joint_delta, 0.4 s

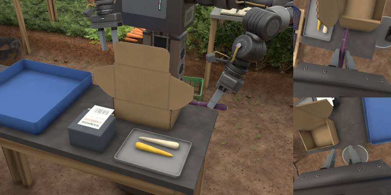R joints 116 8 -96 129 -68 2 30, 397 -7 213, 19 22 -96, 7 -98 -20, 40. L joints 94 77 -93 113 -67 10 -138, 459 420 124, 21 -35 -91, -98 -10 -19, 18. Torso joints 695. Base. Camera 1280 588 671, -75 -37 -55, -45 89 1

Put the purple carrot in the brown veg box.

R500500500499500500499500 L488470517690538373681495
